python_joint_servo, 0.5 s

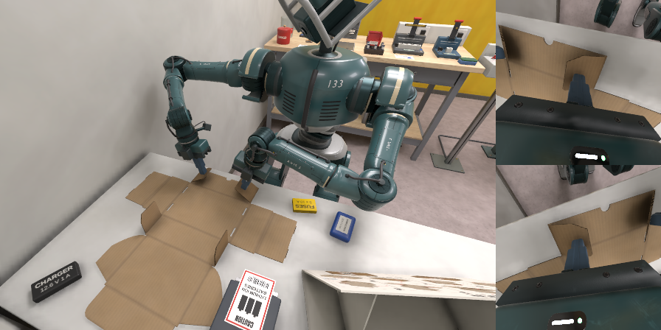R joints 75 84 -87 126 94 -72 39, 331 -295 49, -1 26 -97, -1 96 26, 0. L joints 70 3 -83 102 70 -85 98, 330 -125 48, 0 -26 -97, -3 97 -26, 0. Torso joints 382. Base. Camera 823 128 628, -67 -33 -66, -44 90 0
right.servo_j([1.318, 1.467, -1.516, 2.199, 1.642, -1.257, 0.682])
right.gripper.move(0.000)
left.servo_j([1.222, 0.051, -1.443, 1.781, 1.219, -1.484, 1.707])
left.gripper.move(0.000)
torso.move(0.382)
base.move(0.000, 0.000, 0.000)

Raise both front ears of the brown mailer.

right.servo_j([1.238, 1.478, -1.554, 2.139, 1.739, -1.084, 0.540])
right.gripper.move(0.010)
left.servo_j([1.122, 0.113, -1.455, 1.810, 1.115, -1.314, 1.667])
